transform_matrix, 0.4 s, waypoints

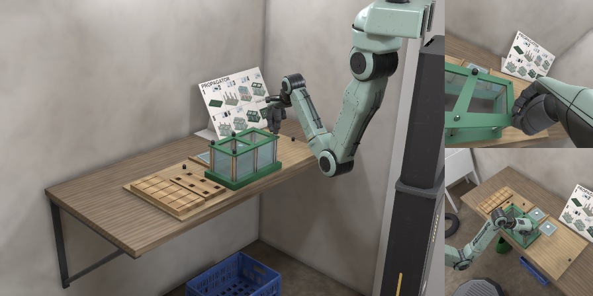R 518 -274 1053, -1 -1 -100, 71 -70 0, 5, tips 20 45 149, 31 68 150, 8 70 150, -13 51 69. Base. Camera -345 1640 1913, 46 -79 -41, -86 -50 0
matrix: 0.700 0.714 -0.008 0.518 0.714 -0.700 -0.005 -0.274 -0.009 -0.002 -1.000 1.053; gripper: 0.005; thumb: 0.020 0.045 0.149; index: 0.031 0.068 0.150; middle: 0.008 0.070 0.150; ring: -0.013 0.051 0.069
base: 0.000 0.000 0.000

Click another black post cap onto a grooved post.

matrix: 0.700 0.714 -0.007 0.518 0.714 -0.700 -0.006 -0.273 -0.009 -0.001 -1.000 1.033; gripper: 0.000; thumb: 0.022 0.064 0.142; index: 0.029 0.061 0.147; middle: 0.007 0.059 0.145; ring: -0.013 0.051 0.068
